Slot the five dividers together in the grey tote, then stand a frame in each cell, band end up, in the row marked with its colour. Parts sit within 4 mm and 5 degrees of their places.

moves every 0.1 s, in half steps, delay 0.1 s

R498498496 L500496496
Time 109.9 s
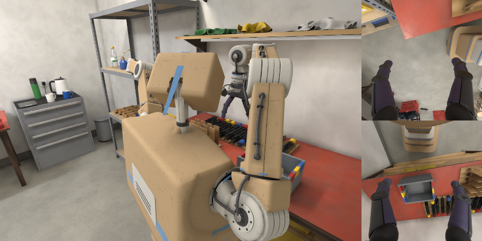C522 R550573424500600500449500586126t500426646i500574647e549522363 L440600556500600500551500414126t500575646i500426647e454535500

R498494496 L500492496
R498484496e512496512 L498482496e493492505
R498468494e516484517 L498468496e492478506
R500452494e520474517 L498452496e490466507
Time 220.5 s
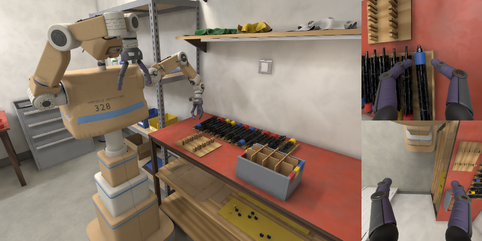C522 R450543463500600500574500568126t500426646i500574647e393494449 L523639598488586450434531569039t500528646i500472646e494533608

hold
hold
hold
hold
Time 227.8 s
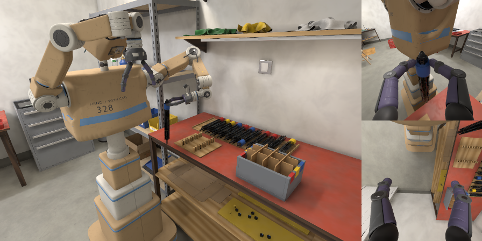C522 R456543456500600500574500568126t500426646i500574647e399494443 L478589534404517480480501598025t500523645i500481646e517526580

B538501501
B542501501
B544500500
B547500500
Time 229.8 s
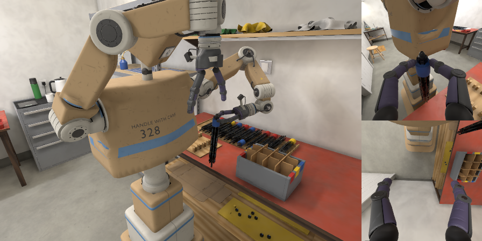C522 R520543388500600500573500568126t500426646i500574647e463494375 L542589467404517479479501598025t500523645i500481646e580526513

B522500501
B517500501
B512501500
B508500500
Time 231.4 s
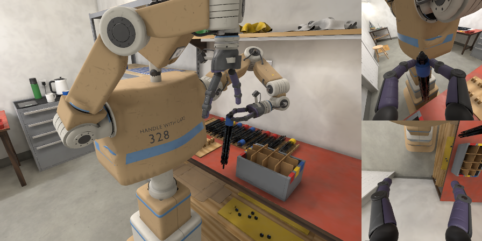C522 R528543380500600500573500569126t500426646i500574647e471494367 L554580454405517475475500597025t500523645i500481646e585526509

L555414455501484502500
L565416459500478500500
L575426466500474500500
L587436474501470497500
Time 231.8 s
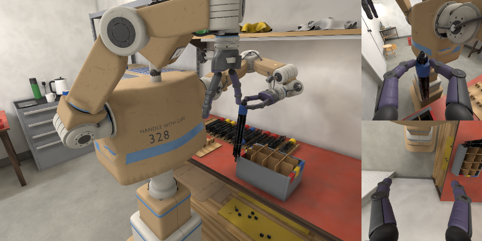C522 R528543380500600500573500569126t500426646i500574647e471494366 L566563444408518465465500594025t500523645i500481646e584530512

L593450483503466497500
L596464492503462497500
L598476500503460497500
L600488506503458497500
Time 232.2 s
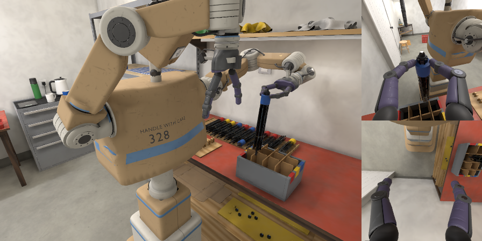C522 R528543380500600500573500569126t500426646i500574647e471494367 L586553440419521446444500583025t500523645i500481646e584527510

L602494509504458494500
L596498512506460493500
L592500511507462495500
L577500509505466496500
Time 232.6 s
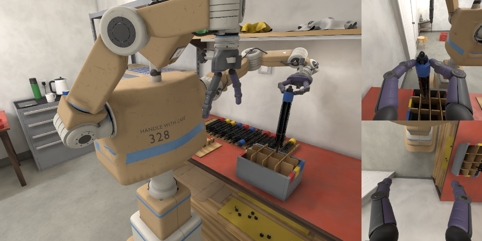C522 R528543380500600500573500569126t500426646i500574647e471494367 L607551441438524426423500564025t500523645i500481646e585527509

L561500507503474497500
L539500505503482497500
L520500502504488498500
hold
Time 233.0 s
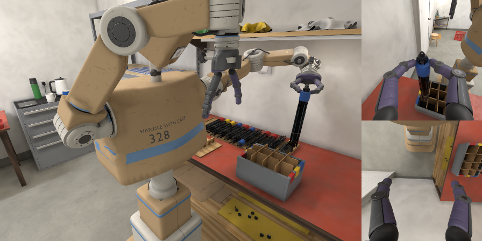C522 R528543380500600500573500569126t500426646i500574647e471494367 L622552442453528416413500549025t500523645i500481646e587528507

L498496501
hold
hold
hold
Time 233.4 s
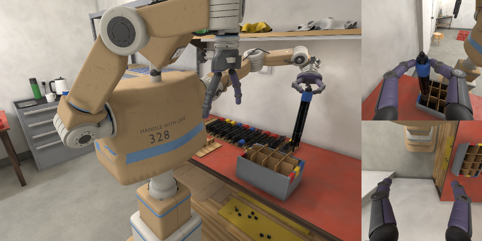C522 R528543380500600500573500569126t500426646i500574647e471494367 L623552442455528415412499547025t500523645i500481646e587528507

hold
L493496499
hold
hold
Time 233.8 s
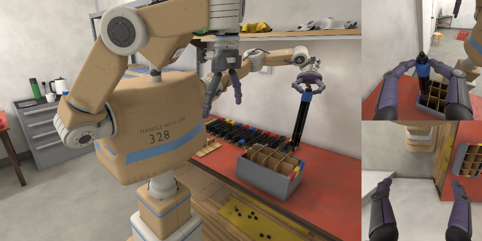C522 R528543380500600500573500569126t500426646i500574647e471494367 L623552442455529415412499547025t500523645i500481646e587528507

hold
hold
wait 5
L496506502497500499500
L496518502495500498500
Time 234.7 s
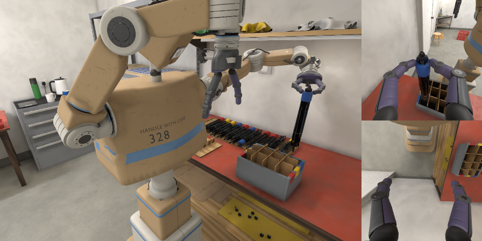C522 R528543380500600500573500569126t500426646i500574647e471494367 L623552442455528415412500547025t500523645i500481646e587528507

L497538503493500499500
L499556503493500499500
L498576501
L496586500
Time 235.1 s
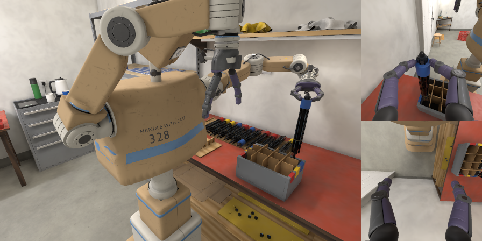C522 R528543380500600500573500569126t500426646i500574647e471494367 L624561442455525414412503547025t500523645i500481646e588533509

L494588500
L494582500
L494566502
L494552502
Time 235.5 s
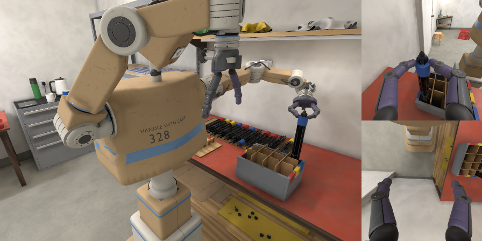C522 R528543380500600500573500569126t500426646i500574647e471494367 L624580442455525414412503547025t500523645i500481646e589542510

L494532502
L494520500
L494510500
L494504500
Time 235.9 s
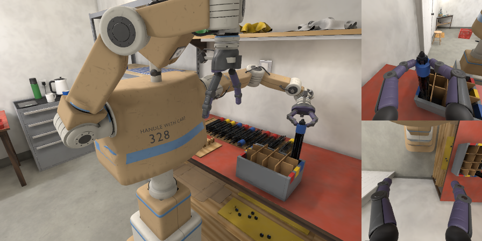C522 R528543380500600500573500569126t500426646i500574647e471494367 L624587442455525414412503547025t500523645i500481646e590547510

hold
hold
L494500502t500482493i500528486
Lt500494498i500510497
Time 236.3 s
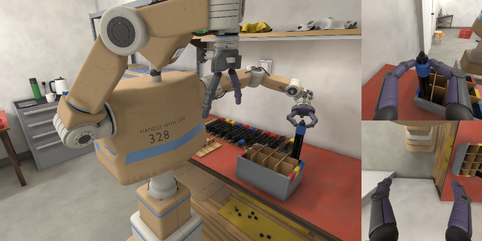C522 R528543380500600500573500569126t500426646i500574647e471494367 L624588442455525414412503547025t500523645i500481646e590548510

Lt500501500i500499500
L494498500t500503500i500497500
L494496500t500504500i500496500
L492492501i500497500
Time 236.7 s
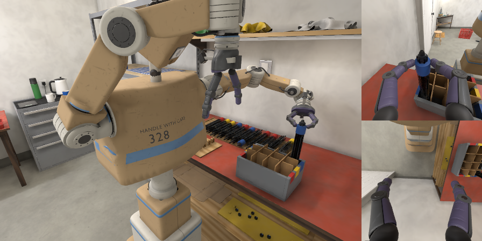C522 R528543380500600500573500569126t500426646i500574647e471494366 L624588442455525414412503547031t500526645i500478646e590548510

Li500495500
Lt500500501i500495501
Lt500500501
L494494500t500501501i500497500
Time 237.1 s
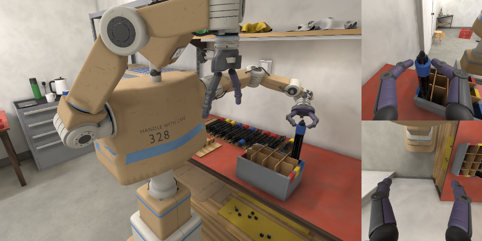C522 R528543380500600500573500569126t500426646i500574647e471494367 L624588442455525414412503547038t500528645i500473646e590548510

Li500498500
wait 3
L493494503
L491492504
hold
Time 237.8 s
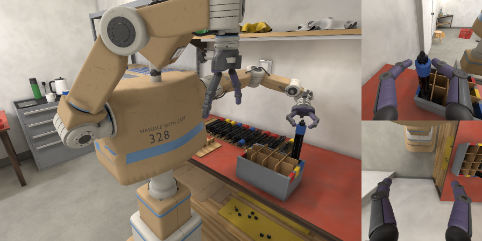C522 R528543380500600500573500569126t500426646i500574647e471494367 L624588442455525414412503547041t500529646i500471647e590548510

hold
hold
hold
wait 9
L500482515t500499500i500501500
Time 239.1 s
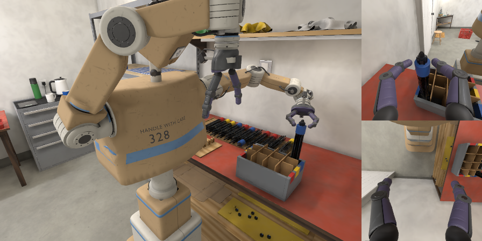C522 R528543380500600500573500569126t500426646i500574647e471494367 L624588442455525414412503547041t500529646i500471647e590547510

L509472531
L519464544499496498500
L525466550499492498500
L533480547499484498500
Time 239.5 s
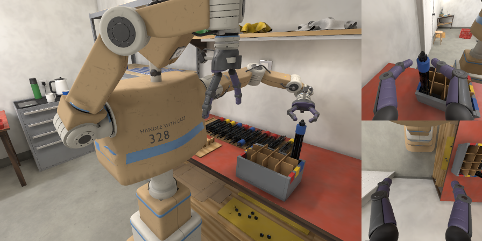C522 R528543380500600500573500569126t500426646i500574647e471494367 L628583449457525413411503545040t500528646i500472646e590545509

L542500543499474498500
L553524538499460498500
L563540532498446496500
L575552529498436494500
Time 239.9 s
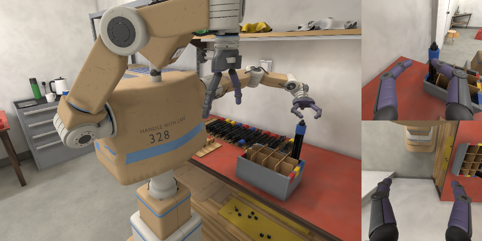C522 R528543380500600500573500569126t500426646i500574647e471494367 L639585457477525406403504525039t500528646i500472646e589548511

L582558529500432494500
L582562529502432495500
L582562529503430497500
L583562528502430495500
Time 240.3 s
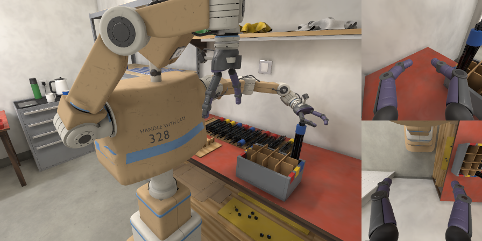C522 R528543380500600500573500569126t500426646i500574647e471494366 L658598462522525406403508479039t500528646i500472646e583561517

L586562529504428494500
L588560528505428496500
L590558527505426496500
L583556528506428498500
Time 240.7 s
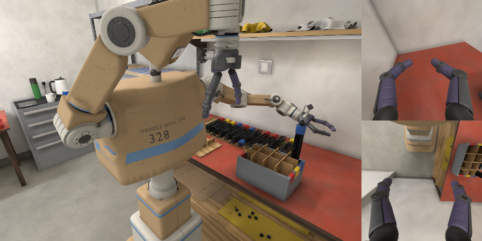C522 R528543380500600500573500569126t500426646i500574647e471494366 L677611469565525428424511436039t500528646i500472646e576581518

L572554532506428500500
L555548542508428503500
L535542552510428509500
L514536564511428515500
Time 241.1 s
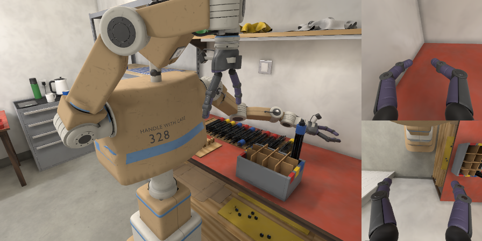C522 R528543380500600500573500569126t500426646i500574647e471494366 L692623478590529468463515408039t500528646i500472646e573595508

L495530571510430518500
L481524578507434523500
L470520582505434526500
L457516579502434532500e523492477
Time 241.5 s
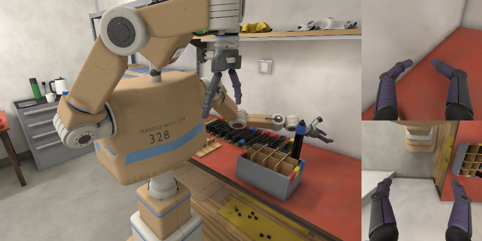C522 R528543380500600500573500569126t500426646i500574647e471494367 L692631494589543513506518402039t500528646i500472646e572602500

L449514569499436533500e533484480
L441510562498438536500
L436508553494440537500
L429506543490440537500
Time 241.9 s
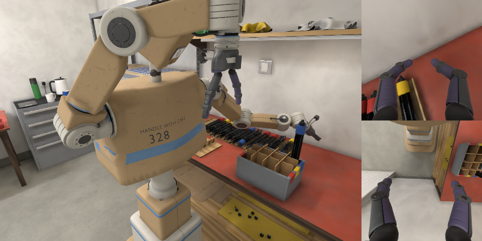C522 R528543380500600500573500569126t500426646i500574647e471494366 L681636509564562546541524412039t500528646i500472646e576601497

L429504532487444536500
L438500522489456531500
L451496517490468524500
L469496509495480513500
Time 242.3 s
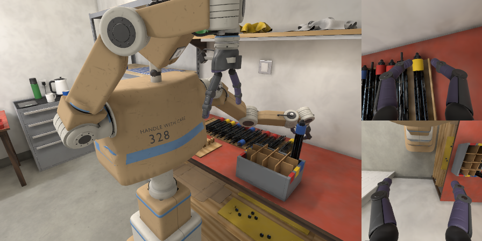C522 R528543380500600500573500569126t500426646i500574647e471494366 L668638515530577557562530428039t500528646i500472646e583596492

L486494504
hold
hold
hold
hold
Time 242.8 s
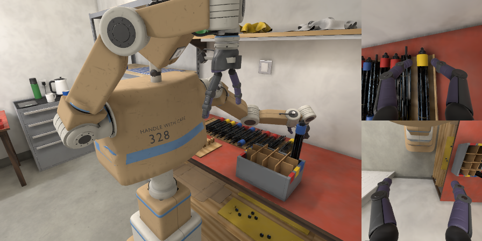C522 R528543380500600500573500569126t500426646i500574647e471494366 L665638516523579557566531431039t500528646i500472646e584594491

L498496501
L500498500
hold
hold
hold
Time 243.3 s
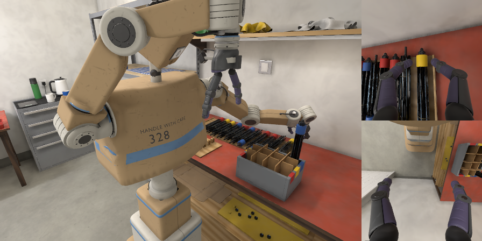C522 R528543380500600500573500569126t500426646i500574647e471494366 L666638516523579557566531431039t500528646i500472646e585594491

L497514512500502500500
L499530522498504501500
L500538526
L500534522500502500500
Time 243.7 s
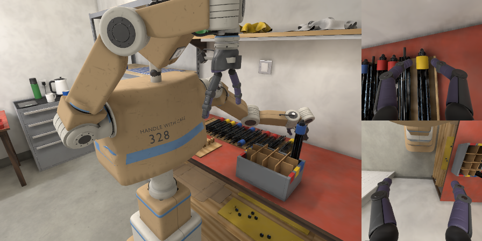C522 R528543380500600500573500569126t500426646i500574647e471494366 L666643519523579556564531430039t500528646i500472646e584595491

L503530518
L503526518
L498518516
L492512512
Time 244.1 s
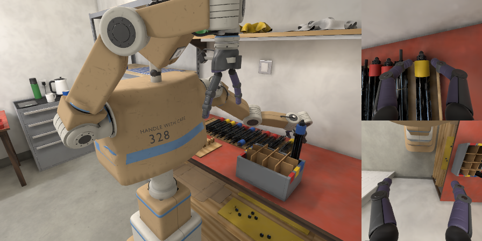C522 R528543380500600500573500569126t500426646i500574647e471494366 L668650523523579557564531430038t500528646i500472646e586594488

L489508509
L488506507t500502501
L491502504
hold
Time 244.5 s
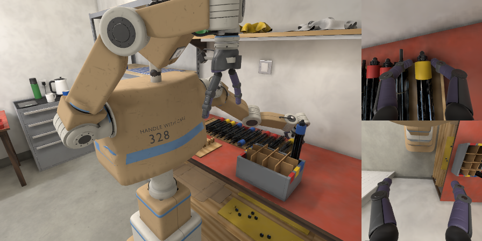C522 R528543380500600500573500569126t500426646i500574647e471494366 L666652525524579556564531430039t500528646i500472646e585594489

L494500500
Lt500502500
Lt500496500i500505500
hold
L494502500t500496500i500505500
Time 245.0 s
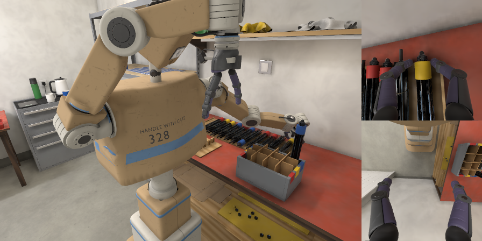C522 R528543380500600500573500569126t500426646i500574647e471494366 L667652525524579556564530430035t500527646i500474646e585595489

Lt500495500i500505500
L493502503i500500501
Lt500491497i500514495
L493500503t500481492i500529487
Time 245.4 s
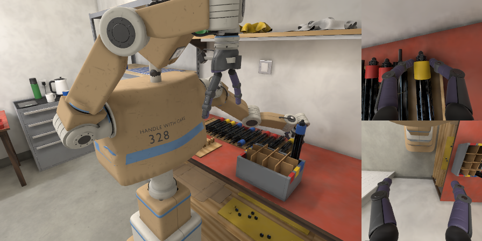C522 R528543380500600500573500569126t500426646i500574647e471494367 L667652524525579556564530429030t500524646i500476647e585595489

L493498503t500473487i500540478
L492494501i500538480
L494490500497500499500t500474489i500538480
L494486500495500493500t500475489
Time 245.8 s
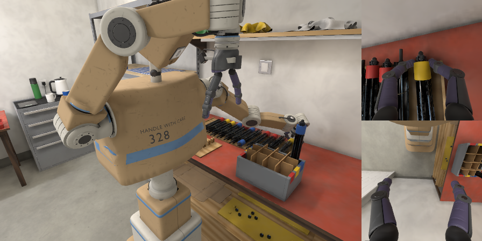C522 R528543380500600500573500569126t500426646i500574647e471494367 L666652525524579556564531430026t500521645i500479646e585595489

L494478500492500491500
L494472500488500488500t500480492i500531486
L494468500486500487500t500487496i500523492
L494468502485502485500t500490497i500518494
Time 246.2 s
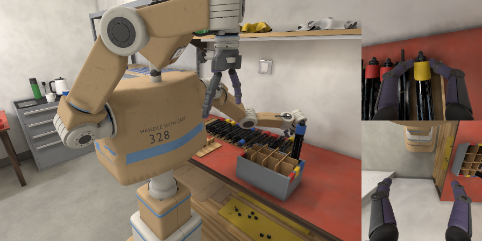C522 R528543380500600500573500569126t500426646i500574647e471494366 L666649525529581551566521428026t500522645i500479646e581598492

L494464502485502485500t500488496i500521492
L493460503485500485500t500484494i500524490
L493446503489500485500t500481493i500528488
L494430502496500484500t500479491i500532485
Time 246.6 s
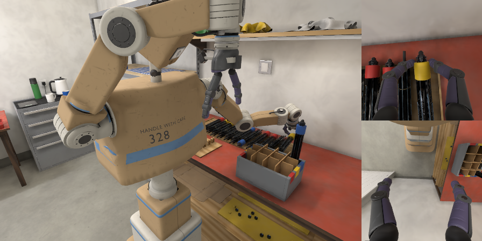C522 R528543380500600500573500569126t500426646i500574647e471494366 L666642525539582541567506426027t500522645i500479646e576602493

L496412500503500486500t500477490i500535482
L497398497505500487500t500474488i500538479
L495386498510500487500t500475489
L496382500512500486500
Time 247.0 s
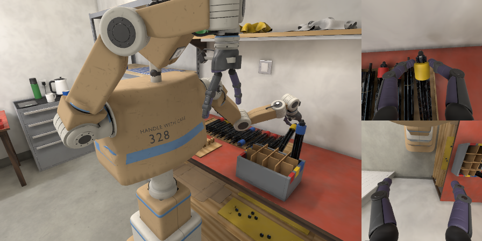C522 R528543380500600500573500569126t500426646i500574647e471494366 L665624525547578542567500426026t500521645i500479646e574603496

L496382500512500488500
L497380499511498489500
L497380499511500489500
L497380499512502486500
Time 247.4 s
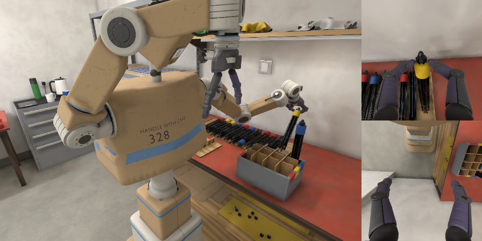C522 R528543380500600500573500569126t500426646i500574647e471494366 L665601525553569549567500426025t500521645i500479646e577596503

L499382498513506486500e517464515
L501382497513508484500
L501382497515510483500
L503388497515510483500
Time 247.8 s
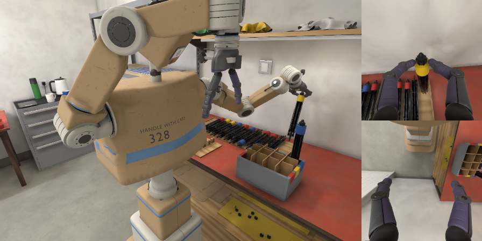C522 R528543380500600500573500569126t500426646i500574647e471494366 L666577525562558552564500423025t500521645i500479645e580588507

L505398496515512483500
L503410497511512485500
L501432497508508488500
L500454500505504491500
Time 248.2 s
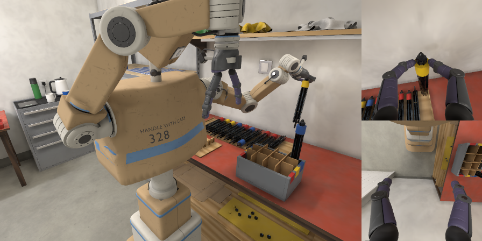C522 R528543380500600500573500569126t500426646i500574647e471494366 L668557524572546551558501418025t500521645i500479645e584582508

L498478501502502495500
L496490500501502497500
hold
hold
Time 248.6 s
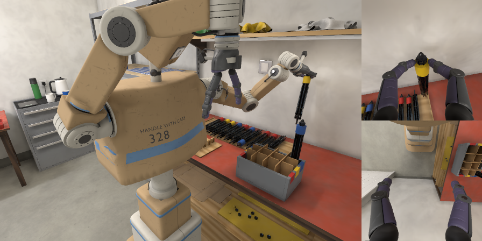C522 R528543380500600500573500569126t500426646i500574647e471494366 L668554524574543551556500417025t500521645i500479645e584580508

hold
hold
hold
L496498500
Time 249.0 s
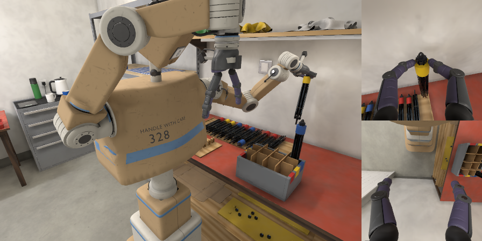C522 R528543380500600500573500569126t500426646i500574647e471494366 L668554524574543551556500417025t500521645i500479645e584580508

hold
hold
hold
B499497500
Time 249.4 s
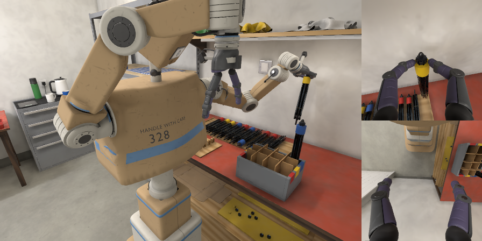C522 R528543380500600500573500569126t500426646i500574647e471494366 L668554524574543551556501417025t500521645i500479645e584581508

B497489500
B494477499
B491464498
L489488494 B488454498
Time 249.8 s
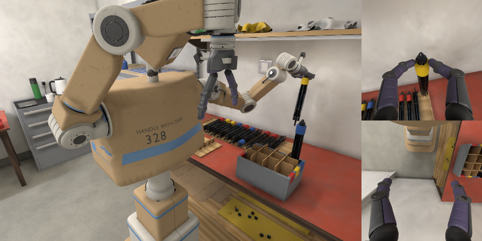C522 R523543377499600500573501568126t500426646i500574647e467494364 L664555521574544551556501417025t500521645i500479645e580581506

B486445498
B485439498
B484435498
B483433498
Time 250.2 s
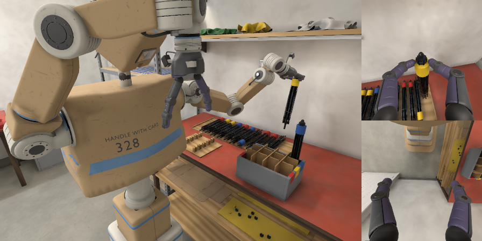C522 R502543365500600500573500568126t500426646i500574647e447493354 L643554508575543550556500417025t500521645i500479645e562580494

B483435497
B484441497
B486447498
B489457499
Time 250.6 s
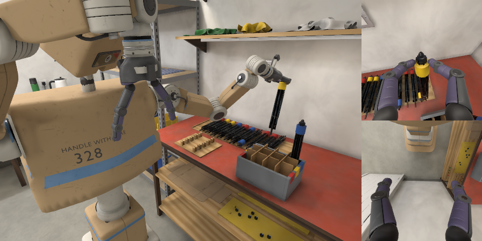C522 R478543352500600500574500567126t500426646i500574647e423494341 L620554493575543550555500416025t500521645i500479645e538581480

B492468499
B495480499
hold
hold
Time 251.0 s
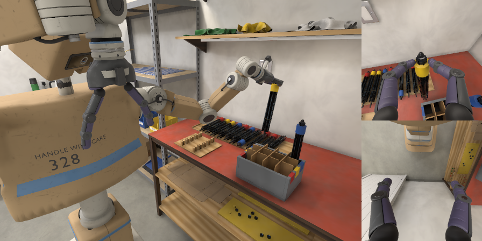C522 R467543346500600500574500567126t500426646i500574647e411494334 L610554487575543550555500416025t500521645i500479645e526581473

hold
hold
hold
hold
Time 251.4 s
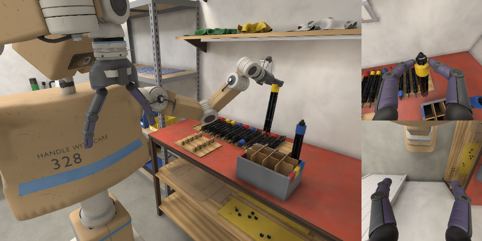C522 R468543347500600500574500567126t500426646i500574647e410494334 L611554488575543550555501416025t500521645i500479645e526581473

hold
hold
hold
hold
